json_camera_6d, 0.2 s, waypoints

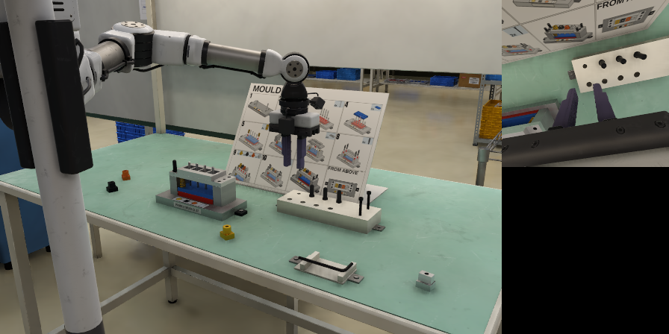R 103 -12 1137, 2 95 30, 81 16 -56, 26. Base. Camera 452, -2 -95 -30
{"arm": {"position": [0.103, -0.012, 1.137], "rotation": [0.579, -0.255, 0.774, 0.815, 0.156, -0.558], "gripper": 0.026}, "base": [0.000, 0.000, 0.000]}

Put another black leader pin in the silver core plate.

{"arm": {"position": [0.145, 0.013, 1.136], "rotation": [0.575, -0.263, 0.775, 0.818, 0.151, -0.555], "gripper": 0.026}, "base": [0.001, 0.000, 0.000]}
